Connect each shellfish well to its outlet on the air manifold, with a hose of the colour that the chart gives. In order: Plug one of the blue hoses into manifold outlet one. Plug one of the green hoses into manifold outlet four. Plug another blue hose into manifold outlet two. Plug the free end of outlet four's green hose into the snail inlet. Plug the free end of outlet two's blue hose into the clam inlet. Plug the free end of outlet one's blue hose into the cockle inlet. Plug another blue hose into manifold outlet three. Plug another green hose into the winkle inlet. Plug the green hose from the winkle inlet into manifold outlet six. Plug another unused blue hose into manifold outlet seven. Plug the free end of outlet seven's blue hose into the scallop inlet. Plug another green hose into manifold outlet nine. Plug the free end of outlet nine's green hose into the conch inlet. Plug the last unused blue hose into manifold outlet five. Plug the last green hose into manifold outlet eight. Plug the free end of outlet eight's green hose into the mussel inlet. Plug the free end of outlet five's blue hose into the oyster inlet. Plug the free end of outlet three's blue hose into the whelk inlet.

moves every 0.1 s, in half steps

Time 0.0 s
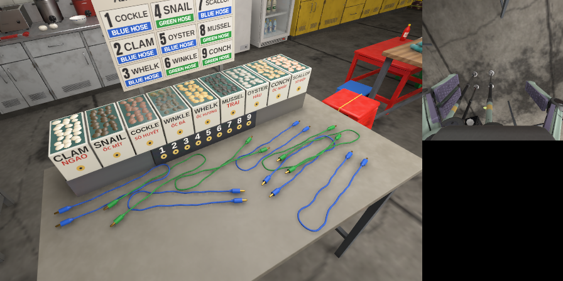C542 R650595266500600500599500515120e704577208

hold
B503500501
B509501504
B519503509
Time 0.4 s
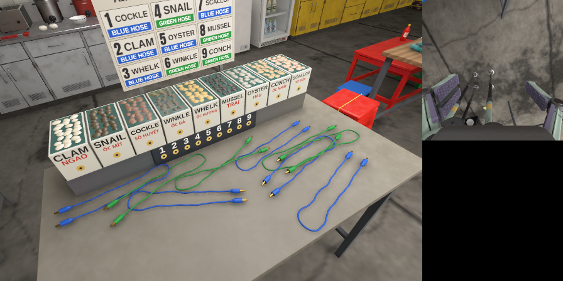C542 R648595268500600500599500516120e703577210

B529504513
B538506517
B546507521
B553508524
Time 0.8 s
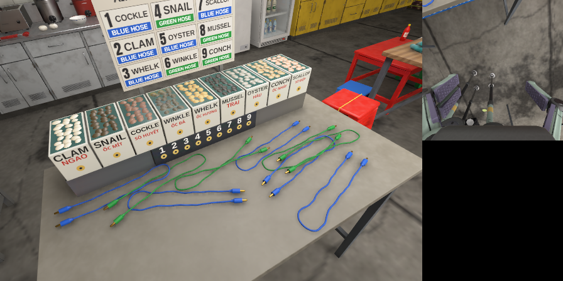C542 R636594285500600500598500521120e695577227

B560509527
B563510528
B568511531
B569511531
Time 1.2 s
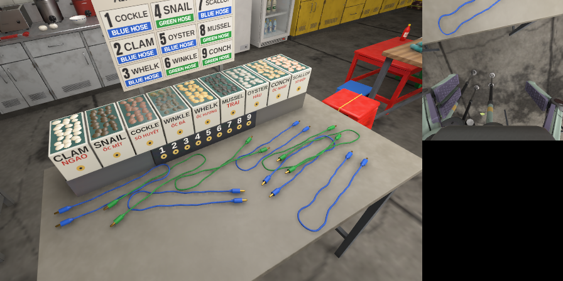C542 R614595312500600500596500529120e679577258

B570511532
B571511532
B570511532
B566511530
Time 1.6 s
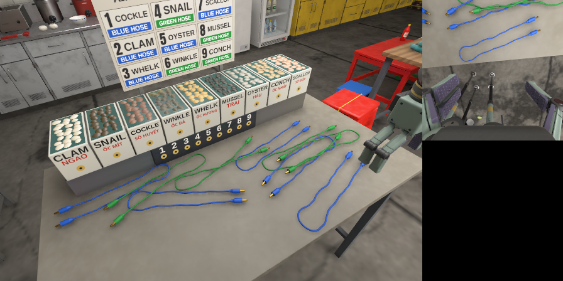C542 R589595338500600500592500538120e658576290

B560510527
B554509525
B548507522
B541506519
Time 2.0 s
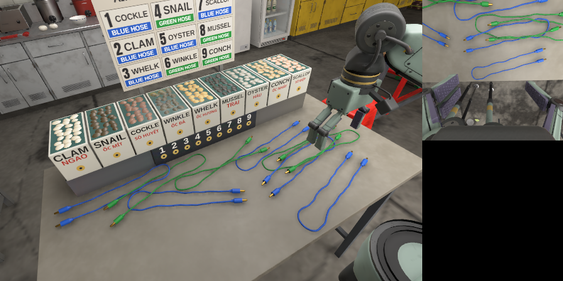C542 R568595356500600500589500545120e639576315

B532504514
B522503510
B513502506
hold
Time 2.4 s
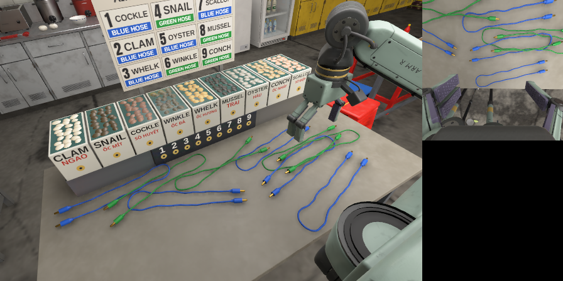C542 R559595362500600500588500547120e630576325

hold
hold
hold
hold
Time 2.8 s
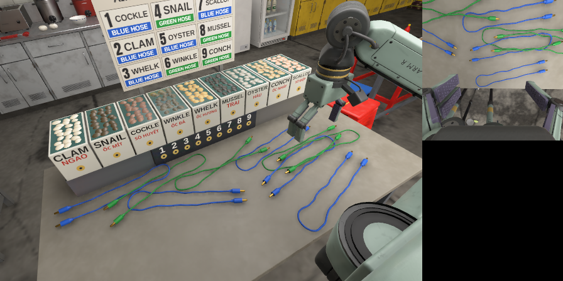C542 R560595362500600500588500547120e630577325

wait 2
R500492500e500492500
R500476500e500476500
R500460500e500460500
R500450500e498452501
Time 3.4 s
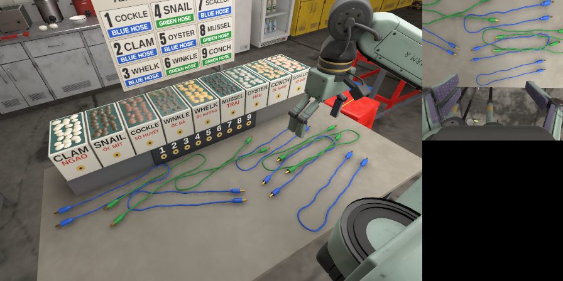C542 R560590362500600500588500547120e630572325

R500448500e498452501
R500454500e500456500
R500468500e502462499
R500486500
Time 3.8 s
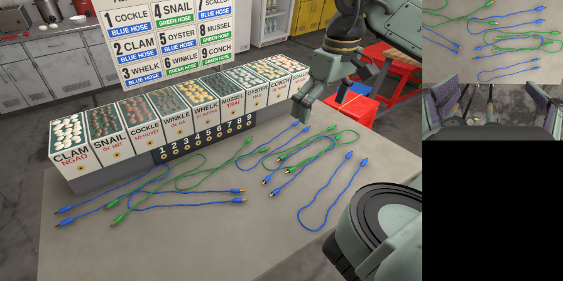C542 R560581362500600500588500547120e630563325

hold
R500500500
hold
hold
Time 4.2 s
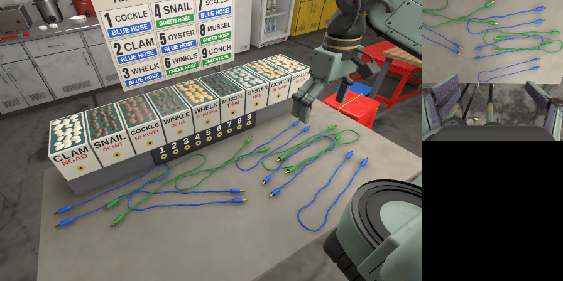C542 R560580362500600500588500547120e630562325

hold
R496500500499500503500
R486500499498502505500
R470500495498506513500e499500503
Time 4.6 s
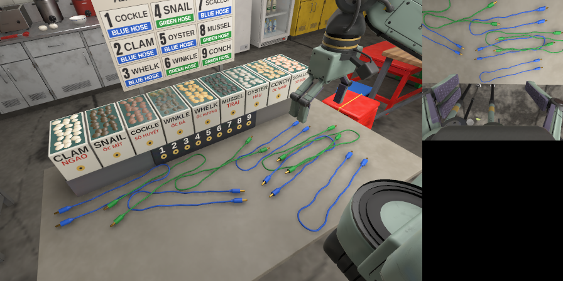C542 R558580362497600499589503546120e630562325

R452500491497508520500e499500503
R437498488494510526500e497498504
R421494483488514533500e497500506
R406486477484518538500e496502509
